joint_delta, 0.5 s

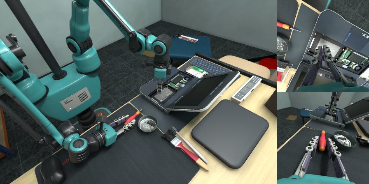R joints -7 60 162 68 90 90, 504 121 23, -11 92 -38, 99 12 0, 30. L joints 20 30 136 1 92 19, 498 344 67, -4 -3 -100, -63 78 0, 4. Torso joints 162. Camera 876 -50 620, -58 40 -71, 65 75 -11

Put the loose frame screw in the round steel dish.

L464523477544532645496
